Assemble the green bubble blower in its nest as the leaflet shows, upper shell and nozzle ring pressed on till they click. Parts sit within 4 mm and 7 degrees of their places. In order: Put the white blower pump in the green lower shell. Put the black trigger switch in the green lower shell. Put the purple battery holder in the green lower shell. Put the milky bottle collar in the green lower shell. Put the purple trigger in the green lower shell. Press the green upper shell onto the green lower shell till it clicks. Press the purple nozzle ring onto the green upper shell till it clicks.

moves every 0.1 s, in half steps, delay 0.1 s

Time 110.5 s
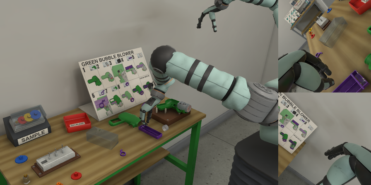C525 R582560561500600500441500581081t513490603i518589604m503590605e669534544 L512651496500600500568500573007t513470604i518451605m503450605e523565453

L490530508
L490542508
L495542505502498500500
L498534502
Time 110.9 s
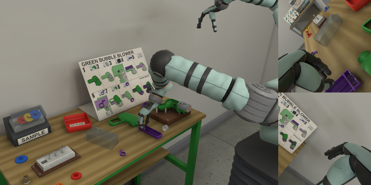C525 R582560561500600500441500581081t513490603i518589604m503590605e669534544 L510658498500600499568500573008t513471604i518450605m503450605e523569455

L500524498
L502512498
L502504498
L502498498
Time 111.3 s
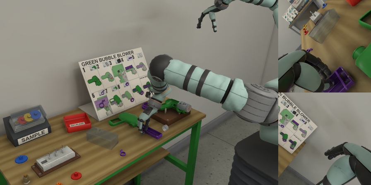C525 R582560560500600500441500581081t513490603i518589604m503590605e669534544 L510664498500600500567500574008t513471604i518450605m503450605e523574457

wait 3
Lt500498500i500501500m500502500
Lt500496500i500503500m500504500
Lm500504500
Lt500496500i500504500m500505500
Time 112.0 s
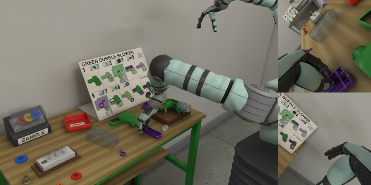C525 R582560561500600500441500581081t513490603i518589604m503590605e669534544 L510664498500600500567500574006t513470604i518451605m503451605e523574457

Lt500496500i500504500m500505500
Li500504500m500505500
Lt500499500i500502500m500501500
Lt500495498i499502499m500501499
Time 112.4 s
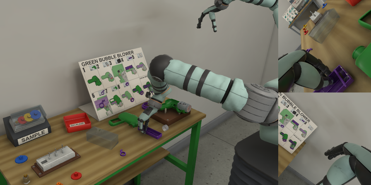C525 R582560561500600500441500581081t513490603i518589604m503590605e669534544 L510663498500600500567500574000t513467605i518455605m503456606e523574457

Lt501491496i499504498m500502498
Lt501489496i499505498m500503498
Li500505497
Li500506497m501504498
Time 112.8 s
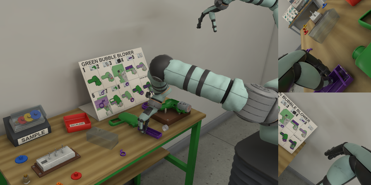C525 R582560561500600500441500581081t513490603i518589604m503590605e669534544 L510664498500600500567500574000t513466604i517455605m503456605e523574457

hold
Li499506498
hold
hold
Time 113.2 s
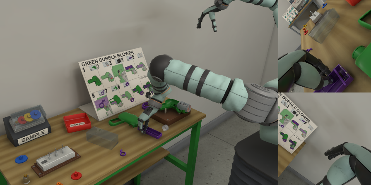C525 R582560561500600500441500581081t513490603i518589604m503590605e669534544 L510664498500600500567500574000t513466604i518455605m504456605e523574457

L502488498
L502476498
L502462498
L502446498
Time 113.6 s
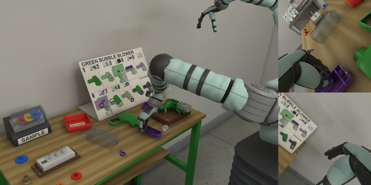C525 R582560561500600500441500581081t513490603i518589604m503590605e669534544 L510661498500600501567499574000t513466604i517455605m504456605e523572456

L502422500
L504406503500504500500
L517418519498524500500
L530440538498544502500
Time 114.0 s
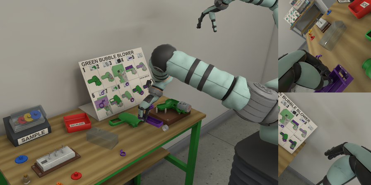C525 R582560561500600500441500581081t513490603i518589604m503590605e669534544 L510646498500600501568499573000t513466604i517455605m504456605e524562452

L538468551498556502500
L541488558498562500500
L543496558498566500500
L543498556500566500500
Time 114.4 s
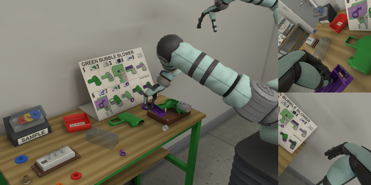C525 R582560561500600500441500581081t513490603i518589604m503590605e669534544 L517638509500600499591500540000t513466604i517455605m504456605e529556455

L543496556502566500500
L543496556502564500500
L543498558500566500500
L543498558500566500500
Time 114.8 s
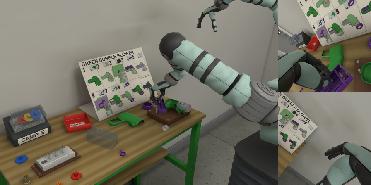C525 R582560560500600500441500581081t513490603i518589604m503590605e669534544 L526638521499600499600501492000t513466604i517455605m504456605e531555459

L543496558500566500500
L543496558500566498500
L543498558500566498500
L541500556502566498500
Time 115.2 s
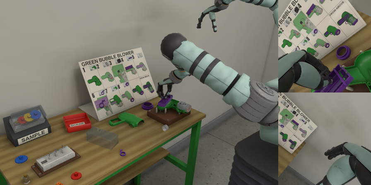C525 R582560561500600500441500581081t513490603i518589604m503590605e669534544 L535638535498600498583500445000t513466604i517455605m504456605e532557462

L539502554502562498500
L536508547500554500500
L521522528502534500500
L508532510502514498500
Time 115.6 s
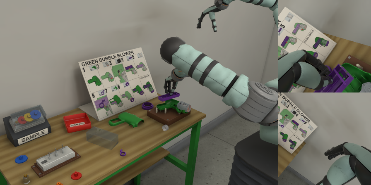C525 R582560561500600500441500581081t513490603i518589604m503590605e669534544 L544639547497600498550500413000t513466604i517455605m504456605e532561465

L502522500
L500506498
hold
hold
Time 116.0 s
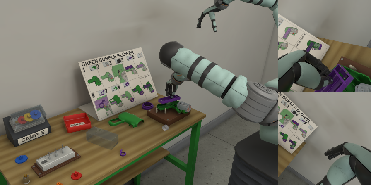C525 R582560561500600500441500581081t513490603i518589604m503590605e669534544 L544644548498600499545500410000t513466604i517455605m504456605e532564466

L499508496503500494500
L497520495506502491500
L497520495
L501516496
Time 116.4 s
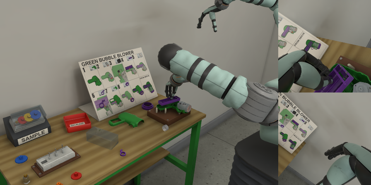C525 R582560561500600500441500581081t513490603i518589604m503590605e669534544 L544647548501600501544500410000t513465604i517455605m504456605e530567465

L501508496
L501504496
L500504498500500502500
L500506498497500504500
